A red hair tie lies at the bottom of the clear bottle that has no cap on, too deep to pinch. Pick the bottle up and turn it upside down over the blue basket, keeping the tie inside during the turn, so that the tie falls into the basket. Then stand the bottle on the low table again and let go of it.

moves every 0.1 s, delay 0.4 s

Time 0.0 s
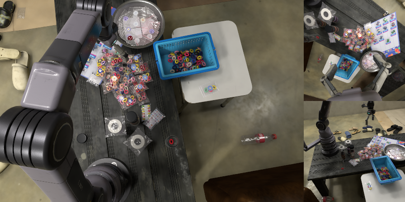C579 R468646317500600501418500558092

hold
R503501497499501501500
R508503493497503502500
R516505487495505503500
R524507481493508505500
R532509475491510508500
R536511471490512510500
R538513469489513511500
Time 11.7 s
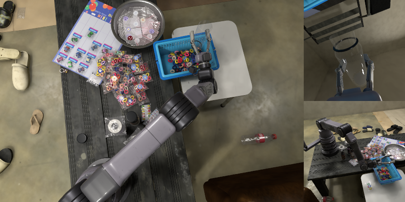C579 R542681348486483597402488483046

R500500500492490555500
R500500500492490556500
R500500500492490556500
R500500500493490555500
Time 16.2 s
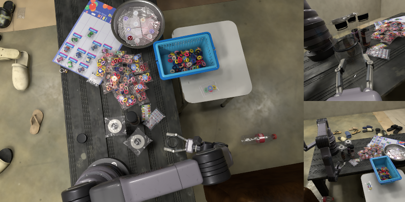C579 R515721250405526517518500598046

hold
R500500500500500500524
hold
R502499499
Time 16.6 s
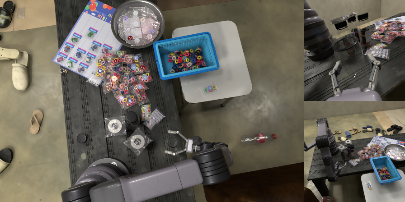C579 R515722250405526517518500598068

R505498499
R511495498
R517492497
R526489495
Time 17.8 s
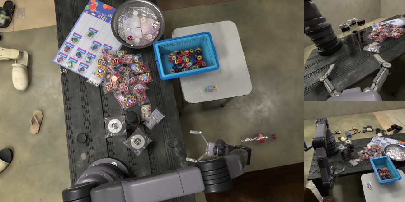C579 R533714247405526517518500598092

hold
hold
hold
hold
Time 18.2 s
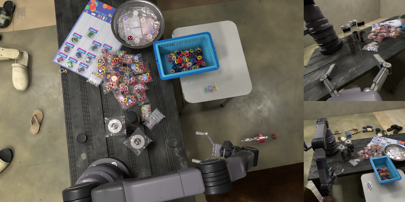C579 R538711246405526517518500598092

hold
hold
hold
hold
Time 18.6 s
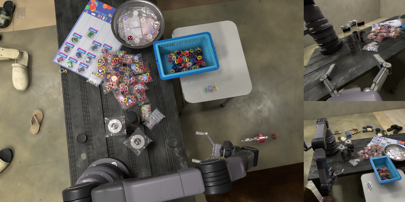C579 R538711246405526517518500598092

hold
hold
hold
hold
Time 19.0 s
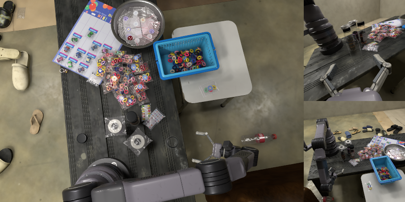C579 R538711246405526517518500598092

done
